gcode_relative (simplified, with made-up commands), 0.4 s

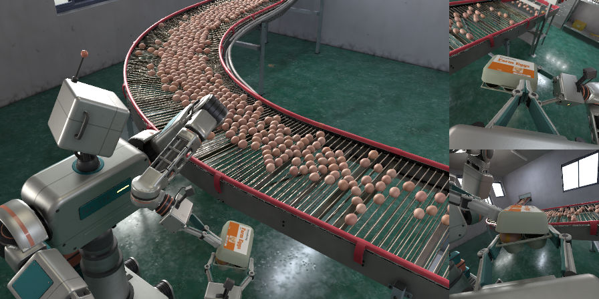R 585 122 1030, -49 87 -1, 87 49 -3, 105. L 538 102 1098, 67 38 -64, 50 -87 0, 0. Camera 1212 -642 2061, -55 64 -53, 77 64 -2

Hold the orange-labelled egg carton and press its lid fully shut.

T1 G91 G1 X-0.1 Y0.4 Z-0.4 A0.0 B0.0 C0.0 S98.8
T2 G91 G1 X-8.8 Y-4.6 Z-9.7 A0.5 B-1.1 C-0.2 S0.2
